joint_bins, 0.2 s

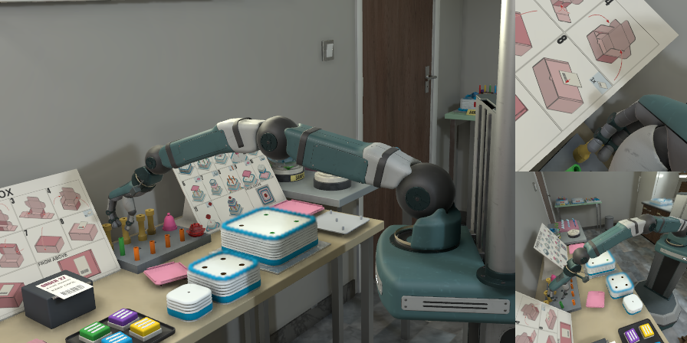R joints 20 69 40 27 0, 834 -266 874, 13 -5 -99, 93 -34 14, 21, tips 15 29 124, 24 65 125, 7 65 125. Torso joints 570. Base. Camera 167 1212 1413, 18 -95 -25, -98 -18 -5

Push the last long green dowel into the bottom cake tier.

128 129 127 129 127 58 128 128 128 128 128 128 128 128 128 128 128 128 128
